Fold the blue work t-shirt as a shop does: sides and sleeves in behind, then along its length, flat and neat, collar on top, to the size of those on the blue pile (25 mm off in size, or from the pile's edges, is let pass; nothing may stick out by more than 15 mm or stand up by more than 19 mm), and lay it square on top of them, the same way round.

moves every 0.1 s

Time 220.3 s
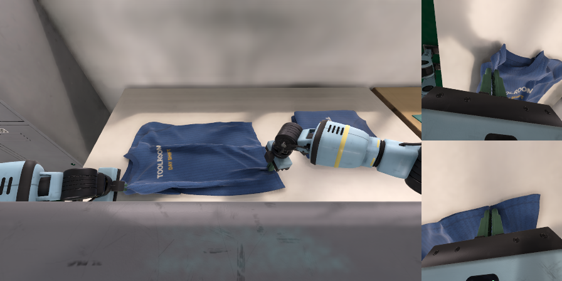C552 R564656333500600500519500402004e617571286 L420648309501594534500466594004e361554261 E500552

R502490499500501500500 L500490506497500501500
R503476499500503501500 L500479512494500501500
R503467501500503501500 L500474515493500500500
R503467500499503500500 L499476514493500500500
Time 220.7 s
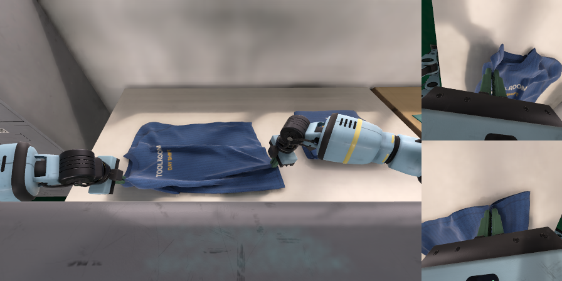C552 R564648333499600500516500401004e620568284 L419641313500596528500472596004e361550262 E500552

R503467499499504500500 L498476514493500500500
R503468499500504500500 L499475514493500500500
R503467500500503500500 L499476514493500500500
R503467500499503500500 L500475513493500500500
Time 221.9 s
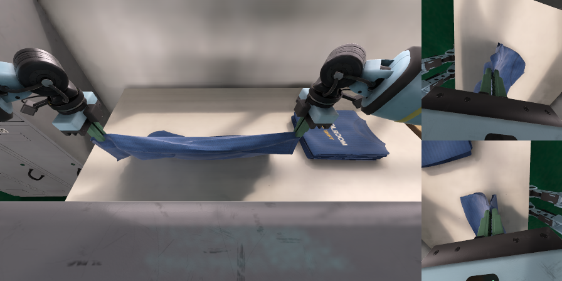C552 R569595332499600500503500400004e627547282 L418594329500600504501496600004e365534269 E500552

R503457499500503500500 L500459509496500500500
R503458499 L500459509496500500500e508482508
R502457499 L499458506e507481505
R501456499 L499456502
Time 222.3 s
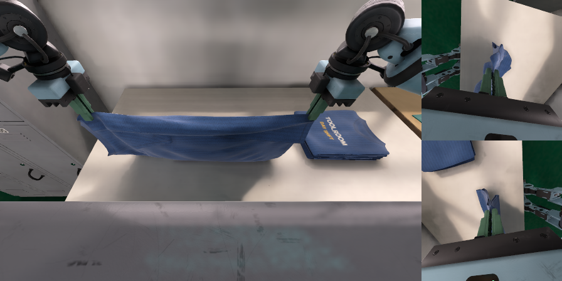C552 R570576332499600500500500400004e627540282 L418576332500600500501500600004e368526271 E500552

R500455499e495470502 L500456500
R500455499e495460498 L500456499
R500454499e494458496 L499455500
R500455499e493459494 L499455500
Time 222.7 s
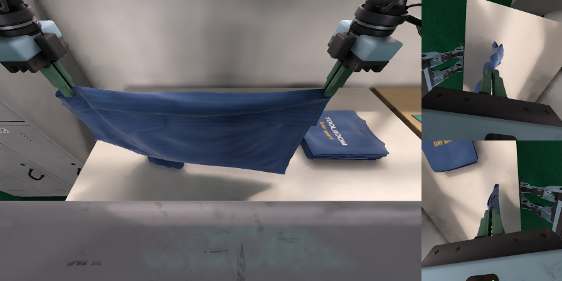C552 R570557331499600500501500400004e625525281 L418556332500600500500500600004e370520272 E500552

R501456499e492461493 L500456500
R501454499e490460491 L500455500
R500455499e488463492 L500456500e512477501
R500454499e486464491 L500456500e514468496
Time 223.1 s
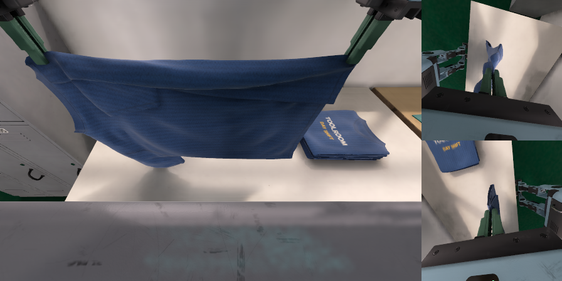C552 R570539331499600500500500400004e621508278 L418539331500600500500500600004e374511273 E500552

R500455499e484466491 L500455500e517462493
R501459499e484469491 L500458500e517468494
R500473499e489479493 L500473500e511482497
R500492500500501499500 L499493500
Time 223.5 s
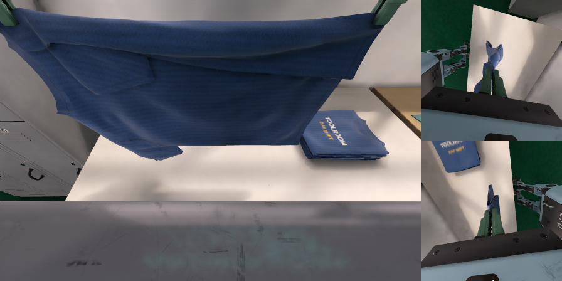C552 R570523331499600500500500400004e615496274 L418523332500600500500500600004e380499271 E500552

hold
hold
hold
hold
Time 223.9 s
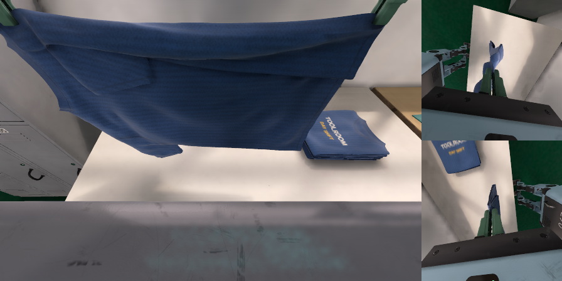C552 R570523331500600500500500400004e615496274 L418523332500600500500500600004e380499270 E500552

hold
hold
hold
hold
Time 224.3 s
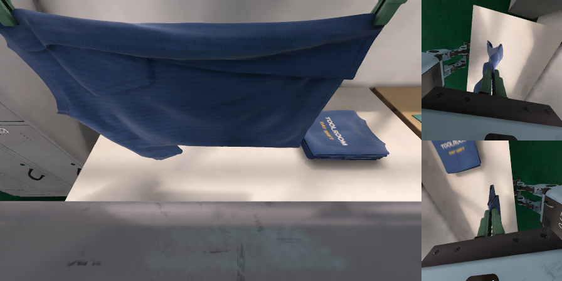C552 R570523331500600500500500400004e615496274 L418523332500600500500500600004e380499270 E500552

hold
hold
hold
hold
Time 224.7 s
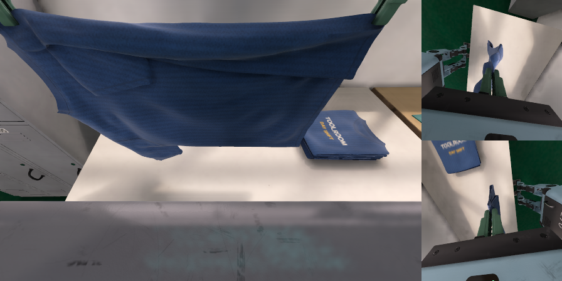C552 R570523331500600500500500400004e615496274 L418523332500600500500500600004e380499270 E500552

hold
hold
hold
hold
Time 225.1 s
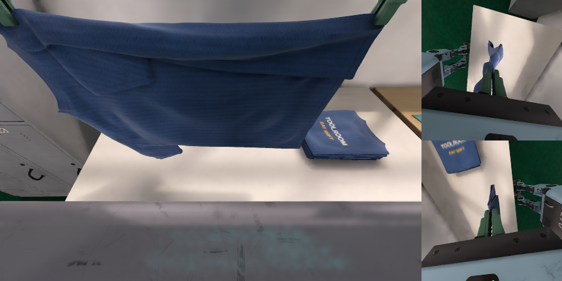C552 R570523331500600500500500400004e615496274 L418523332500600500500500600004e380499270 E500552

hold
hold
hold
hold
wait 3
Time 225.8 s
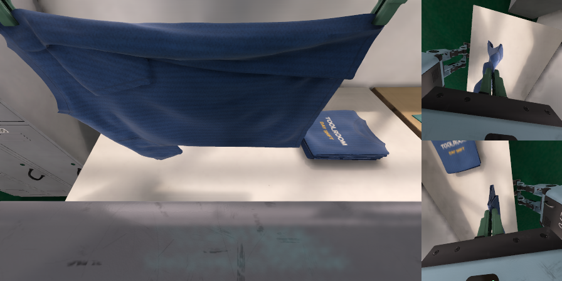C552 R570523331500600500500500400004e615496274 L418523332500600500500500600004e380499270 E500552

R500503489 L500504489499501500500
R501506479 L499508479
R501507474 L499509474
R500508474 L499509473
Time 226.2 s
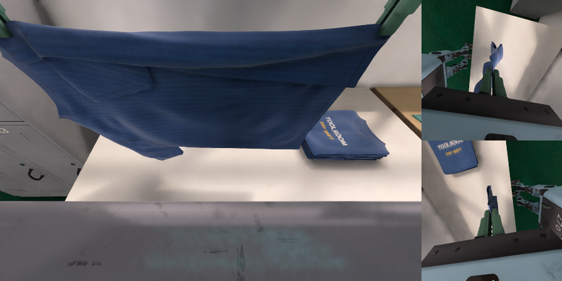C552 R570525324500600501500501400004e619497270 L417526325500600500501500600004e376501266 E500552

R500510475 L499511475
R500511480 L499511480
R501514498 L500514498500500500500e494505494
R501517517501500500500 L500517517501500500500
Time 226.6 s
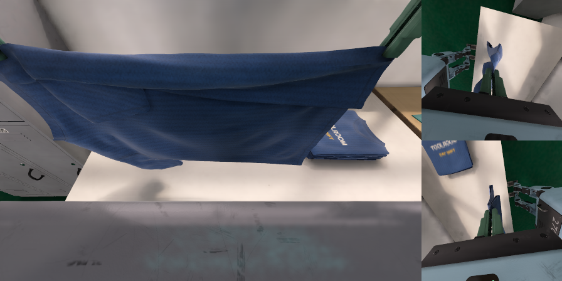C552 R570530317500600501500501400004e624500267 L417531318500600500501500600004e371505262 E500552

R501520528 L500519527501500500500
R500520530502500500500 L500520529502500500500
R500519528503500500500 L500519528
R500518527e493502511 L500518527502500500500
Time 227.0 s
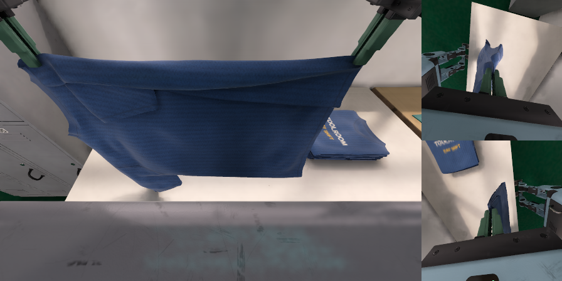C552 R570538327500600502500502400004e622503272 L417539328500600502501498600004e373507267 E500552

R500519527502500500500 L500519527503500500500
R500520528502500500500 L500520527e506503511
R501520528503501500500 L500520527503500500500e507502511
R501521527504501500500 L500521527503500500500
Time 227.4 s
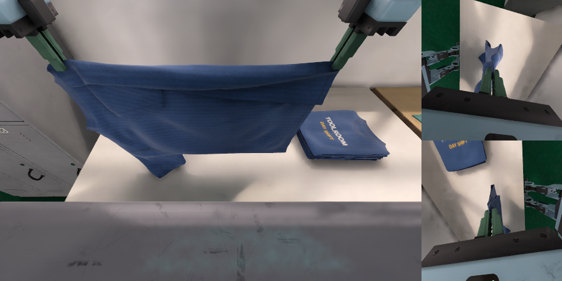C552 R570546339500600505500505400004e618505278 L417547339500600505501495600004e376508273 E500552

R500521526504500500500 L500521527503500500500
R500522526503500500500 L500522526503499499500
R500521527503500500500 L500521527503499500500
R501521527503500500500 L499521527503500500500
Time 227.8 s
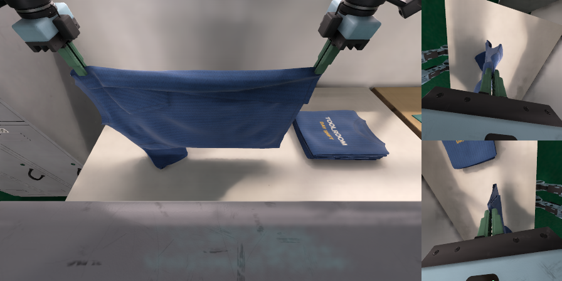C552 R570557352500600510500510400004e615509284 L417558353500600509501491600004e380512280 E500552

R501522527504500500500 L500522527504500500500
R500522526504500500500 L500522526504500500500
R500521525503500500500 L500521525503500500500
R500520525503500500500 L500520525503500500500
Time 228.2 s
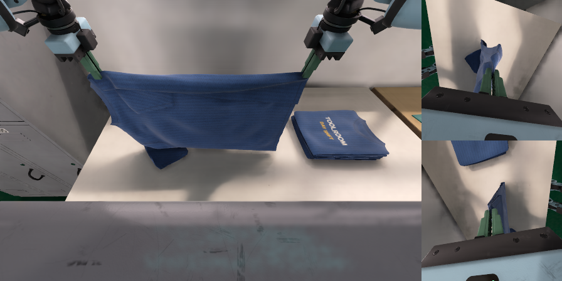C552 R570566363500599514500514401004e611513290 L417567364500599514501486599004e384516286 E500552

R500520525504500500500 L500521525504500500500e511507513
R500520525504500500500 L500521525504500500500
R501521525504500500500 L500520524504500500500
R501521525504501500500 L500520525504500500500
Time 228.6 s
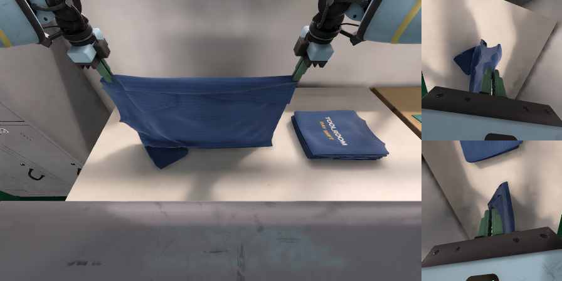C552 R570575374499598519500519402004e606519296 L418576375500598519501481598004e389520292 E500552

R500520525504501500500 L499520525503500500500
R500520525504500499500 L500521525503500500500
R500521524503500499500 L500521525504499500500
R501521524503500500500 L499521525504499500500
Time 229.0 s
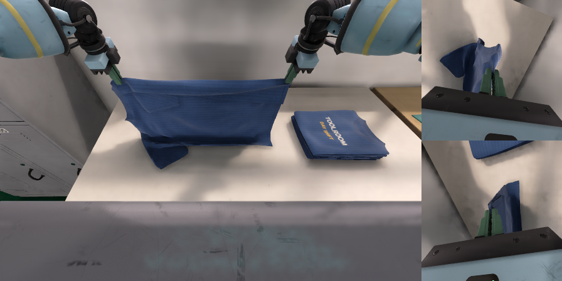C552 R570585385500597523500523403004e600525301 L418585386500597523501477597004e396527299 E500552

R501520525504500500500 L499520525504500500500
R501519523504500500500 L500519523504500500500
R500512514 L500512514
hold
